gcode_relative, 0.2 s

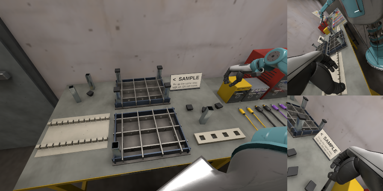R 320 -714 199, 1 -1 -100, 98 -18 1, 11, tips 16 34 124, 21 60 125, 4 60 125. L 460 318 226, 0 0 -100, 0 100 0, 46, tips 15 -16 124, 21 -77 125, 4 -77 126. Base. Head -31 44. Camera 110 -41 611, 62 -37 -70, -51 -86 0

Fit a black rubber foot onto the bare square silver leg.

T1 G91 G1 X-10.3 Y-4.6 Z-2.6 A0.4 B0.1 C-1.5 S11.7
T2 G91 G1 X0.0 Y0.0 Z0.0 A0.0 B0.0 C0.0 S46.3
